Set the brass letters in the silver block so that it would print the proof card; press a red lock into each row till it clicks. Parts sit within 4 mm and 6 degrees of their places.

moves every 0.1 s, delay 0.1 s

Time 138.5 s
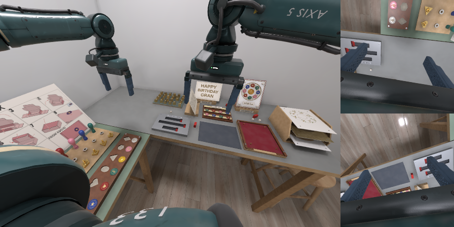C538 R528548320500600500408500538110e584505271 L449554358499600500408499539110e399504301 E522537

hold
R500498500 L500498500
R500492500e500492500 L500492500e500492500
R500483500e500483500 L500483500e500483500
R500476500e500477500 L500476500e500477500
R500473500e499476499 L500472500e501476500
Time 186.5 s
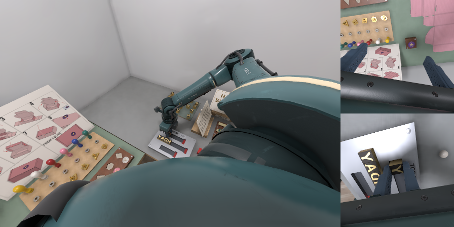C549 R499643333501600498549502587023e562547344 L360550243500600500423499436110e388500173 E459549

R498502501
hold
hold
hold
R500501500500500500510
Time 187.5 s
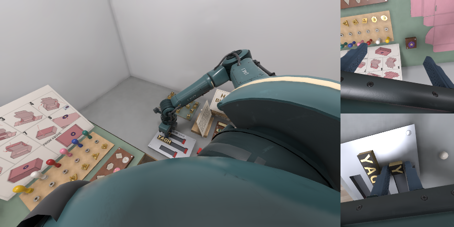C549 R499644334501600500549500587030e560547345 L360550243500600500423499436110e388500173 E459549

R506477507
R517481520e523487494
R529488532e530488490
R536493541500501500500
R541494546
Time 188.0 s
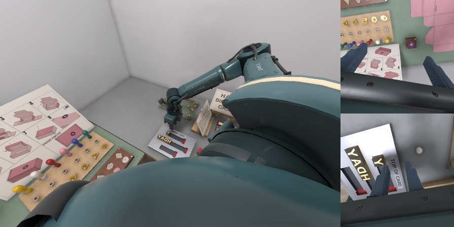C549 R509634345501600500549500587030e573541340 L360550243500600500423499436110e388500173 E459549

R543495549
R543496549
R542497548500501500500
R539499544
R533502538501500500500
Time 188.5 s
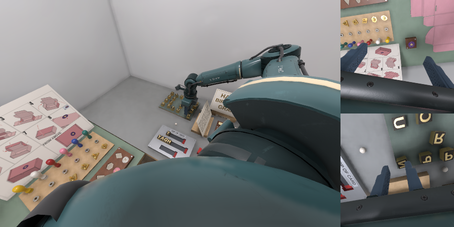C549 R530632368500600499550501586030e584540334 L360550243500600500423499436110e388500173 E459549

R525506528501500500500
R515508516
R506507508
hold
hold
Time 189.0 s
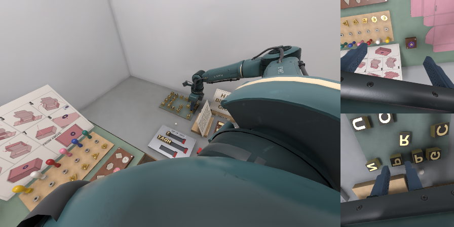C549 R539635379500600500550500586030e585541334 L360550243500600500423499436110e388500173 E459549

hold
hold
R499509499
R499517499e492500506
R499520499500501500500
R499516500
